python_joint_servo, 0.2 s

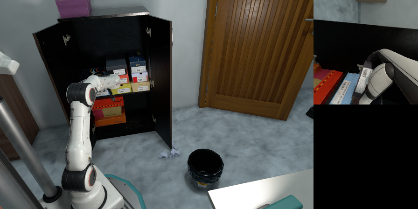R joints -40 29 86 -83 -72 26, 473 633 623, 34 79 -52, -90 42 6, 136, tips 22 -24 170, 29 154 172, 6 162 170, -17 166 163, -41 155 140. Torso joints 25. Base. Camera -26 -619 1315, 56 61 -56, 72 -69 -5
arm.servo_j([-0.702, 0.499, 1.504, -1.444, -1.251, 0.447])
arm.gripper.move(0.136)
arm.move_thumb(0.022, -0.024, 0.170)
arm.move_index(0.029, 0.154, 0.172)
arm.move_middle(0.006, 0.162, 0.170)
arm.move_ring(-0.017, 0.166, 0.163)
arm.move_little(-0.041, 0.155, 0.140)
torso.move(0.025)
base.move(0.000, 0.000, 0.000)

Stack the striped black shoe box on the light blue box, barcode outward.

arm.servo_j([-0.718, 0.597, 1.360, -1.452, -1.238, 0.480])
arm.move_thumb(0.015, 0.005, 0.176)
arm.move_index(0.028, 0.152, 0.172)
arm.move_middle(0.006, 0.151, 0.172)
arm.move_ring(-0.016, 0.150, 0.169)
arm.move_little(-0.038, 0.156, 0.140)
